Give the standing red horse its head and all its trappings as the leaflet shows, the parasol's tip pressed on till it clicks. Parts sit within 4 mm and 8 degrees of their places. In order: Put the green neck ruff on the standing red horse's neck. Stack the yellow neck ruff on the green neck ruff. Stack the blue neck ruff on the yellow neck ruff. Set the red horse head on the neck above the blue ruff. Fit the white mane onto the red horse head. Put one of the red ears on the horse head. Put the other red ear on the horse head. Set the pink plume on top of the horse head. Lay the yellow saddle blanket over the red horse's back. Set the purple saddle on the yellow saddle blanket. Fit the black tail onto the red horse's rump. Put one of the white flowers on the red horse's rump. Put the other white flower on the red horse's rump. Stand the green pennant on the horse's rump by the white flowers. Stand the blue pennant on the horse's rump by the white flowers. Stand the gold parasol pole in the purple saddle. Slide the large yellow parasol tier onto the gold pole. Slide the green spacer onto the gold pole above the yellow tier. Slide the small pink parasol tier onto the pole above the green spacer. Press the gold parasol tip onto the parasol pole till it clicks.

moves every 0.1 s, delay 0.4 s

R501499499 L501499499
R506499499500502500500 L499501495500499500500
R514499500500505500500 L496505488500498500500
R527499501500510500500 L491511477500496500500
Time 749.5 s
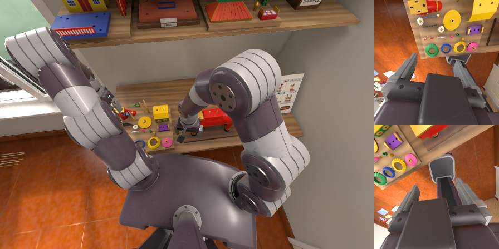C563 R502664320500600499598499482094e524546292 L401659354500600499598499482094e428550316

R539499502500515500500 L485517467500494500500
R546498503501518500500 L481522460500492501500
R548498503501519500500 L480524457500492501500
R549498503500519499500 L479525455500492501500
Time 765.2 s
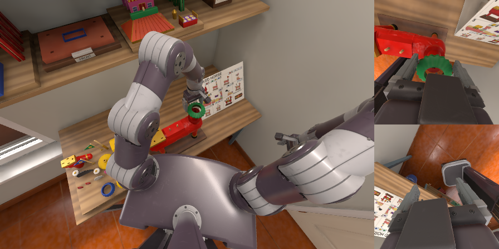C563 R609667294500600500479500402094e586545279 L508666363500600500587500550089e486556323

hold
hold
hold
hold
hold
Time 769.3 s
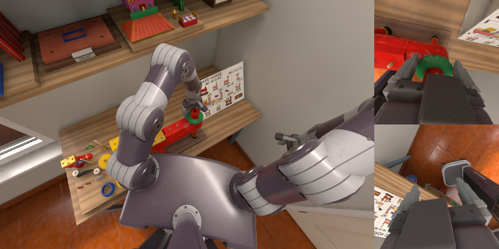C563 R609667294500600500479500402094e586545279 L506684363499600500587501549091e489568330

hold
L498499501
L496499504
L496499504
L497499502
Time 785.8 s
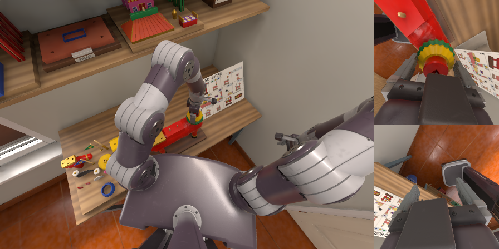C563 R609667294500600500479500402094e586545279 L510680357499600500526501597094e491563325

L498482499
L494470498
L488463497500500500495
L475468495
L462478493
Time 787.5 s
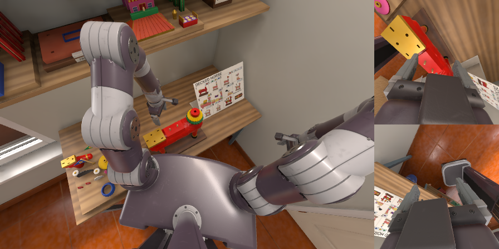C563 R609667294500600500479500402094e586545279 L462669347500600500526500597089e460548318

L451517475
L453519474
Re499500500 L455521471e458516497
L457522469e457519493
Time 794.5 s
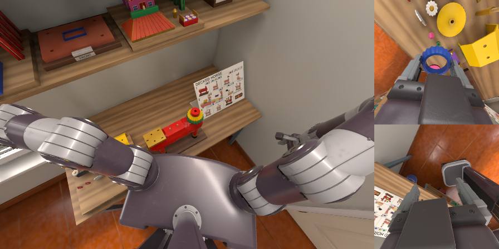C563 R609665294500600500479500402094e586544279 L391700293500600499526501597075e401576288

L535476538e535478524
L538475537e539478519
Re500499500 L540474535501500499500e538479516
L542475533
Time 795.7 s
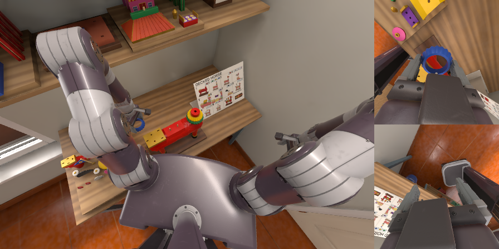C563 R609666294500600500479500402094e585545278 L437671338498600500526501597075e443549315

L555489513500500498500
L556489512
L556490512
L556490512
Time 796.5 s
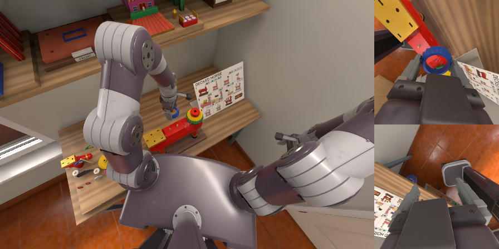C563 R609666294500600500479500402094e585545278 L483663352499600500526500597075e470547315

L529511504
L513514502
L504510500
hold
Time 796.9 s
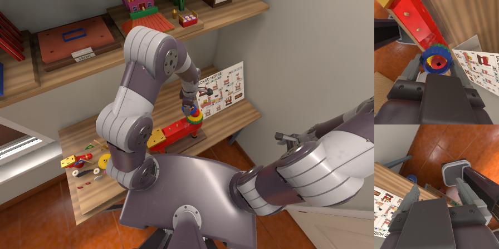C563 R609666294500600500479500402094e585545278 L505661356499600500526501597075e482550316

hold
hold
hold
hold
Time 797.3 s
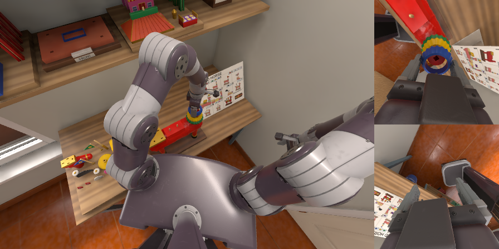C563 R609666294500600500479500402094e585545278 L511666357499600500526500597075e487555319

hold
L497499499
hold
hold
hold
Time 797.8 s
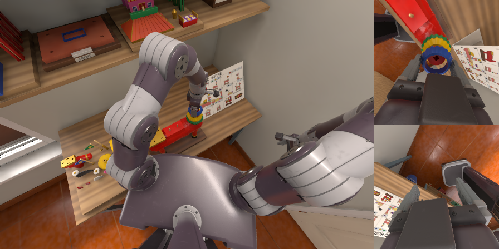C563 R609666294500600500479500402094e585545278 L511666357499600500526500597075e487555319

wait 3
L499500499
L499502499
L500504499
L500504499
L499504499
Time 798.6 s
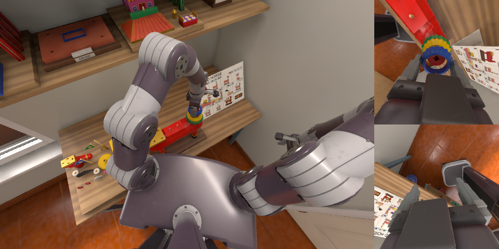C563 R609666294500600500479500402094e585545278 L510666357499600500526500597075e487555319

L498505499
L498505499
L499504499
L499504499
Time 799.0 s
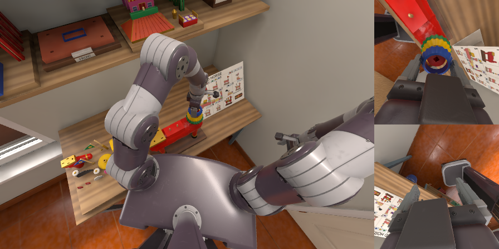C563 R609666294500600500479500402094e585545278 L511667357499600500526500597075e488556319

L499505499
L499505499
L499504499
L499504499
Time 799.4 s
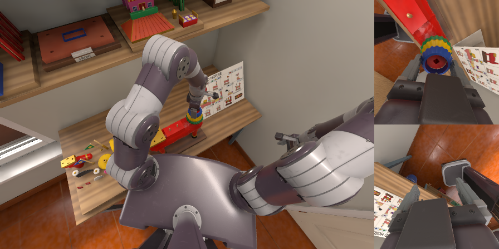C563 R609666294500600500479500402094e585545278 L511669357499600500526500597075e488557320

L498504499
L498504499
L499504499
L499503499
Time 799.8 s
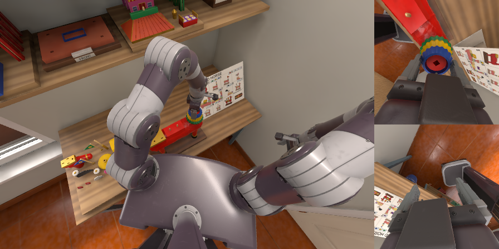C563 R609666294500600500479500402094e585545278 L511671357499600500526500597075e489558321

L499501499
hold
hold
L499500500500501500511
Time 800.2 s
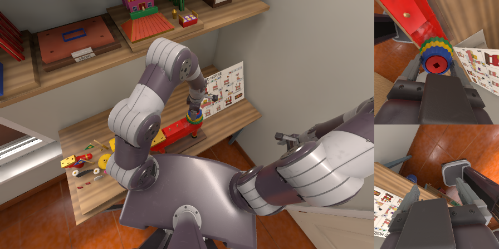C563 R609666294500600500479500402094e585545278 L511674357499600500526500597075e489560322

hold
L499500499500500499500
hold
hold
hold
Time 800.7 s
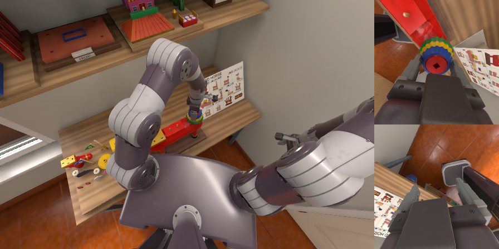C563 R609666294500600500479500402094e585545278 L511674357499600500526500596075e489560322

hold
L499491500
L498482500
L494472499
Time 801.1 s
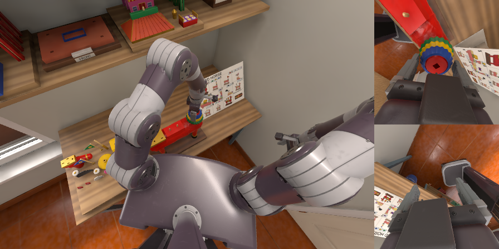C563 R609666294500600500479500402094e585545278 L511674357500600500526500596086e489560322

L488468498500502500472
L475477499500508500500
L461490500500514501500
L450499499500517501500
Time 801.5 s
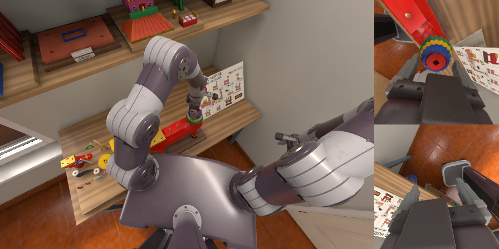C563 R609666294500600500479500402094e585545278 L510669357500600500526500596086e488558321

L446504497500519501500
L444508494500519501500
L445510491500519501500
L444511488500519501500
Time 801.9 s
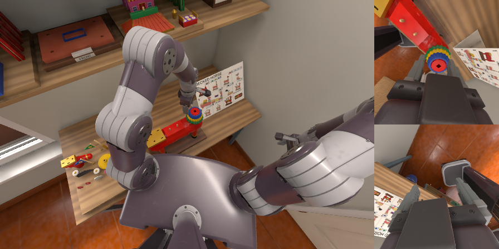C563 R609666294500600500479500402094e585545279 L501662357500600500537500593058e480551317

L445511487500519501500
L446512485500518501500
L446512483500518501500
L446512481500519501500
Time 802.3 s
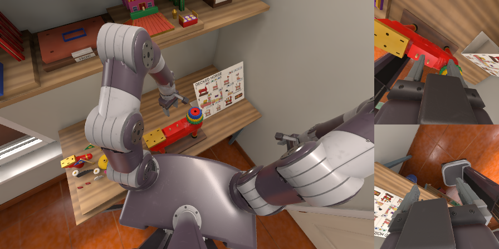C563 R609666294500600500479500402094e585545278 L475665354500600500564500577058e469549318

L447512479500519502500
L448512479500519502500
L448512478500519501500
L448512478500518501500
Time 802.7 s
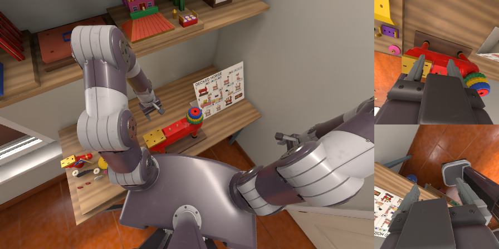C563 R609666294500600500479500402094e585545278 L453670348501600500582499557058e456549318

L448512477500518502500
L449512476500519502500
L449511475500519502500
L449511474499519502500
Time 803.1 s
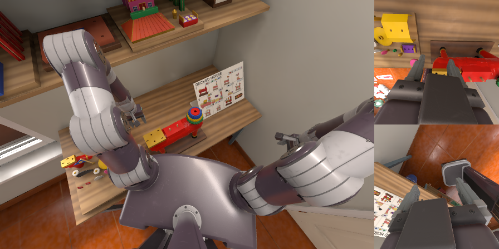C563 R609666294500600500479500402094e585545278 L432675340501600500595499532058e442552318

L449512475499518501500
L449512475499518501500
L450511475500519502500
L450511474500519502500
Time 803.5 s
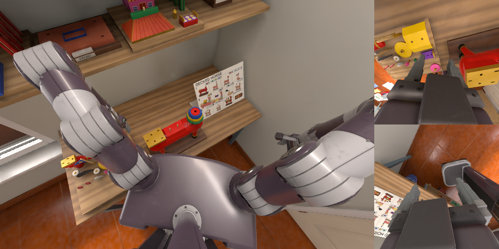C563 R609666294500600500479500402094e585545278 L411680330501600501600499505058e426556314

L450511475499518501500
L450512476499519501500
L450512476499519502500
L449512478500519502500
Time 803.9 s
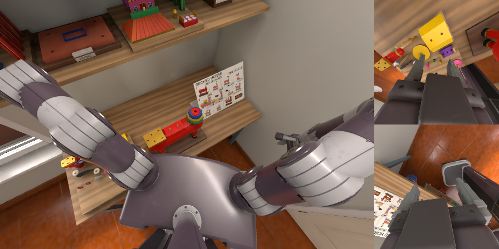C563 R609666294500600500479500402094e586545278 L390685320501600501597499477058e412562307

L448511480500519501500
L448511482499518501500
L447511483499518501500
L447512484500518501500
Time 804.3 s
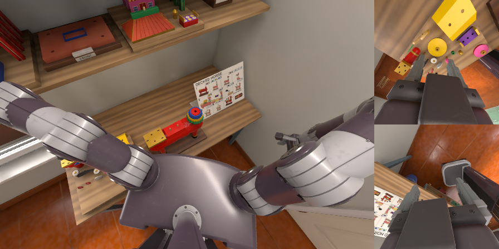C563 R609666294500600500479500402094e586545278 L369691311501600500588499452058e399570299

L449513486500518502500
L452515489500518502500
L458517492500516502500
L472519495500511501500
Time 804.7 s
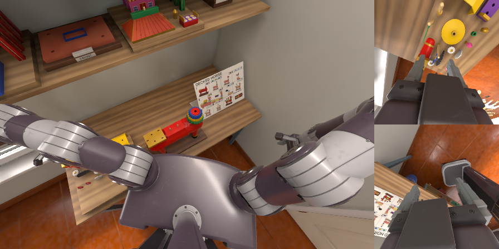C563 R609666294500600500479500402094e586545279 L347696304502600500572499430058e389582293

L487517498
L496510500
hold
L501500500
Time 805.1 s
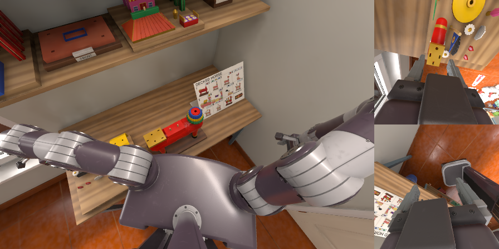C563 R609666294500600500479500402094e586545279 L328703299501600500553500415058e382601289

hold
hold
hold
hold
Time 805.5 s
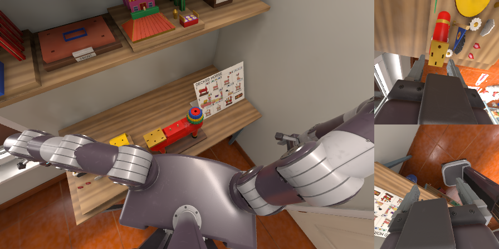C563 R610666294500600500479500402094e586545279 L326706299501600500551500414058e381609288

L502498500
hold
L502499500
hold
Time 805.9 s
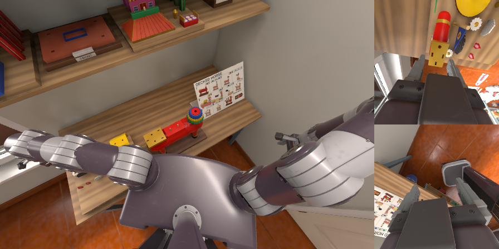C563 R609666294500600500479500402094e586545279 L326707299500600500551500414058e381609288

hold
hold
hold
hold
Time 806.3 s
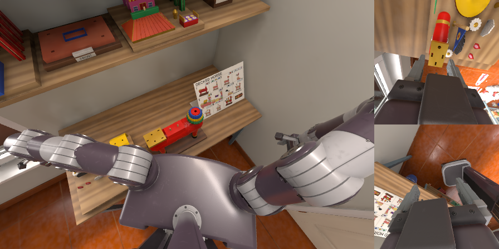C563 R609666294500600500479500402094e586545279 L326707299500600500551500414058e381609288

hold
L500505498500501501500
L500511497
L500517498
L500520499
L500517499
L500511500
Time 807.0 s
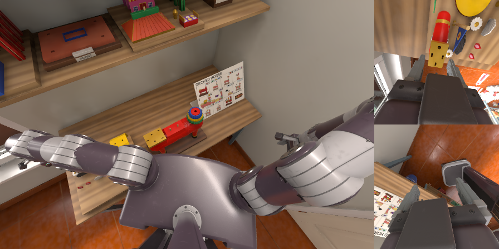C563 R609666294500600500479500402094e586545279 L326708299500600500550500414058e381609288

L501505500
hold
hold
hold
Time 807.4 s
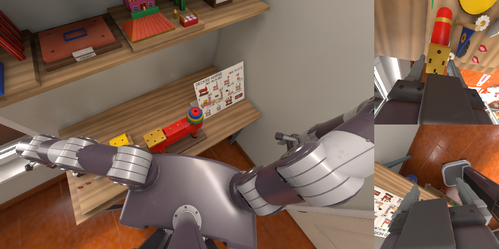C563 R609666294500600500479500402094e586545279 L325716298500600500550500414058e381618288

L501499500500500500482
hold
hold
hold
L501498500
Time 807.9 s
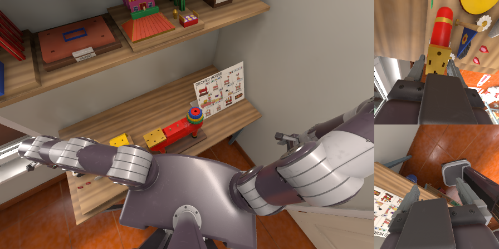C563 R609666294500600500479500402094e586545279 L325717299500600500550500414058e381620288

L501493500
L501488499
L501485499
L501484500
L501484500
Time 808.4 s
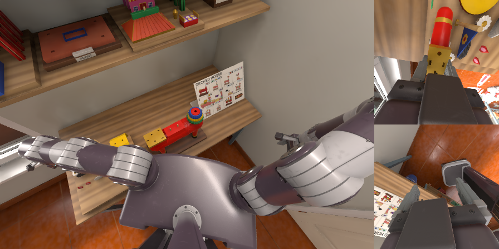C563 R609666294500600500479500402094e586545279 L326717299500600500550500414043e381620288

L501486500
hold
hold
hold
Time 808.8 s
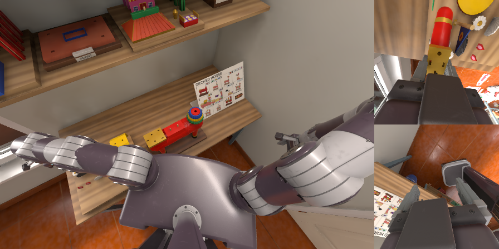C563 R609666294500600500479500402094e586545279 L325711299499600500550500414043e381614288

L501498499
hold
L501497500
L501490500
L501480498
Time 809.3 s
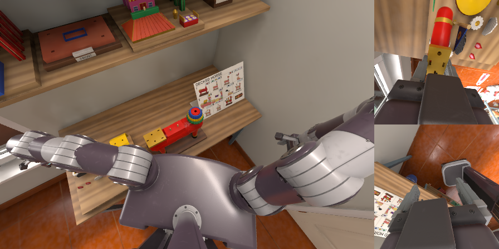C563 R609666294500600500479500402094e586545279 L326709299500600500550500414043e381610288

L504466493
L507454489
L509447486
L509446484
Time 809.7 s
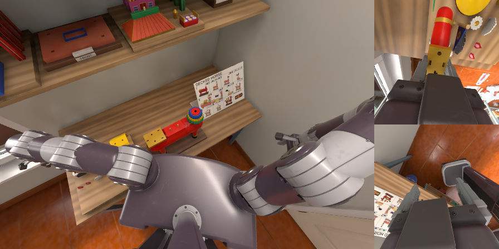C563 R609666294500600500479500402094e586545279 L326707299500600500550500414043e381609288

L510453485
L514461487
L526473487
L539481488
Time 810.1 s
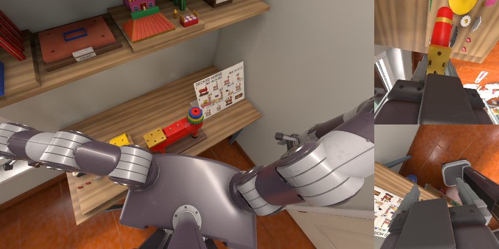C563 R610666294500600500479500402094e586545279 L328690295499600500550501414043e383591285

L549486497
L554487508
L554487517
L553488523
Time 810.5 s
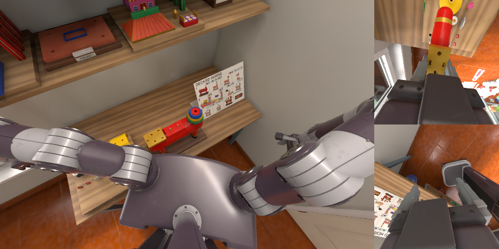C563 R609666294501600500479500402094e586545279 L334673289499600500550501414043e390574282

L551488526
L550488527
L550488529
L549488530
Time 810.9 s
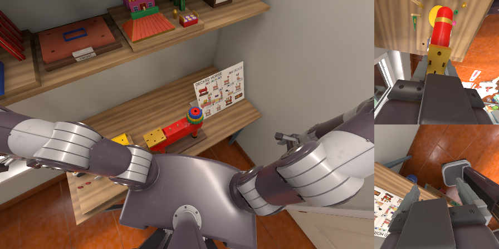C563 R609666295500600500479500402094e586545279 L355668291498600500550501414043e401559283

L548488530500501498500
L548488530
L548489531
L548488531501500499500
